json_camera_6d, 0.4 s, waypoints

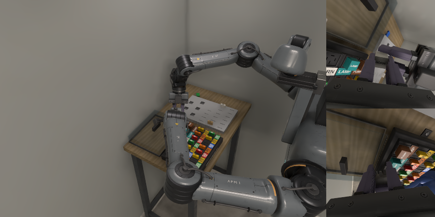R 77 38 1250, 0 96 29, 99 4 -12, 27. L 72 43 1214, 13 0 99, 2 -100 -1, 27. Base. Camera 948, -7 -77 -64
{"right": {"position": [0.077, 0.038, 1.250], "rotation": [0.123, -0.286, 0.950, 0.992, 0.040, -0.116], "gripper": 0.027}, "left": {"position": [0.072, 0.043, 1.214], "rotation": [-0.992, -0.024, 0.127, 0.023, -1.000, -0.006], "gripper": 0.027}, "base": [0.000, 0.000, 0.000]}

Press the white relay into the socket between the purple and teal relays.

{"right": {"position": [0.077, 0.035, 1.250], "rotation": [0.123, -0.299, 0.946, 0.992, 0.045, -0.114], "gripper": 0.038}, "left": {"position": [0.072, 0.043, 1.211], "rotation": [-0.992, -0.024, 0.122, 0.024, -1.000, 0.001], "gripper": 0.000}, "base": [0.000, -0.001, 0.001]}
